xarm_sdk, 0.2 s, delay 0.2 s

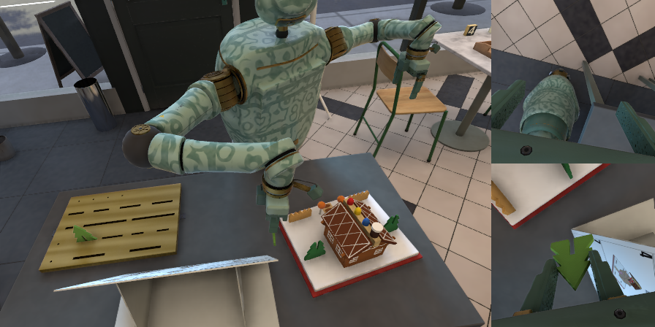R 420 -329 167, -3 -7 -100, 78 -62 2, 39. L 298 433 200, 0 0 -100, 88 -48 0, 110. Base. Camera 736 -600 763, -61 40 -69, 60 80 -7
right.set_servo_cartesian([420.2, -328.8, 167.1, 178.8, 4.4, 51.5])
right.set_gripper_position(299)
left.set_servo_cartesian([297.8, 432.8, 200.1, -179.8, 0.1, 61.3])
left.set_gripper_position(850)
base.move(0.0, 0.0, 0.0)

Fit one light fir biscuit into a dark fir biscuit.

right.set_servo_cartesian([487.8, -261.7, 176.8, 179.8, 8.1, 66.5])
right.set_gripper_position(286)
left.set_servo_cartesian([297.8, 433.0, 199.9, -179.8, 0.2, 61.3])
base.move(0.1, -0.1, 0.0)
